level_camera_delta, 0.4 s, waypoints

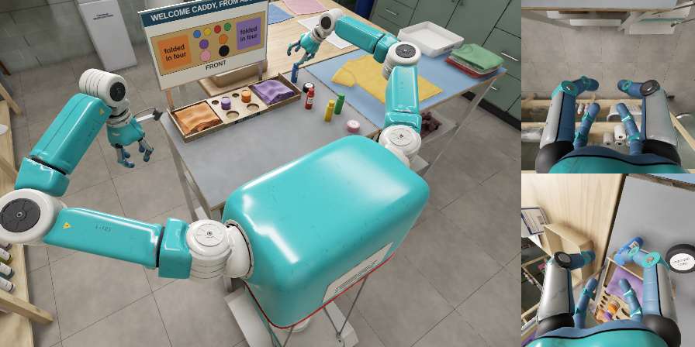R 164 626 1132, -45 82 35, -6 36 -93, 52, tips 0 -33 123, 33 0 123, 0 33 123, -32 0 124. L -320 589 532, 1 100 0, 97 -1 -24, 40, tips 0 27 123, 27 0 123, 0 -27 123, -27 0 123. Base. Camera 747, 2 78 63, 100 -2 0

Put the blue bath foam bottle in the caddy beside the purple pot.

R500513499500500500491t500505500i495500500m500495500r506500500 L500500500500500500501t500501500i501500501m500500500r500500500 B500500500
